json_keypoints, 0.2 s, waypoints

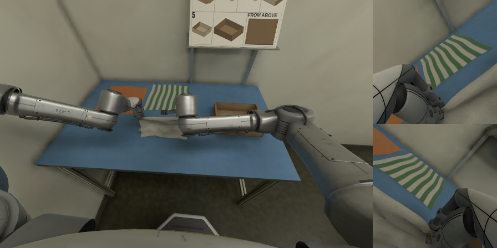R 602 58 891, 5 0 -100, 100 4 5, 0, tips 17 41 135, 25 54 136, 7 55 136, -11 51 131. L 601 287 892, 5 0 -100, -100 0 -5, 0, tips 17 -41 134, 26 -53 135, 9 -54 136, -11 -52 132. Base. Head 5 50. Camera 133 9 1415, 64 5 -77, 9 -100 0
{"right": {"points": [596.2, 58.9, 1011.0, 591.9, 58.0, 890.7, 611.9, 58.9, 891.6], "thumb": [16.9, 40.7, 134.7], "index": [25.1, 53.8, 135.6], "middle": [7.3, 54.7, 135.8], "ring": [-11.3, 51.0, 131.4]}, "left": {"points": [595.3, 287.4, 1011.5, 591.3, 287.1, 891.1, 611.2, 287.2, 892.1], "thumb": [17.0, -41.4, 134.4], "index": [25.7, -53.2, 135.5], "middle": [8.8, -54.1, 135.7], "ring": [-11.3, -51.6, 131.8]}, "base": [0.0, 0.0, 0.000], "head": [0.086, 0.871]}

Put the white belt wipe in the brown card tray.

{"right": {"points": [611.4, 57.5, 994.7, 607.4, 57.2, 874.3, 627.3, 58.0, 875.3], "thumb": [18.9, 62.9, 125.7], "index": [21.7, 40.8, 130.6], "middle": [6.0, 48.7, 132.4], "ring": [-11.3, 51.7, 131.3]}, "left": {"points": [610.5, 286.5, 995.5, 606.2, 286.2, 875.1, 626.6, 286.2, 876.2], "thumb": [21.9, -80.8, 114.0], "index": [18.6, -30.6, 123.9], "middle": [5.2, -40.9, 128.5], "ring": [-11.3, -52.0, 131.8]}, "base": [-0.2, 0.0, 0.000]}
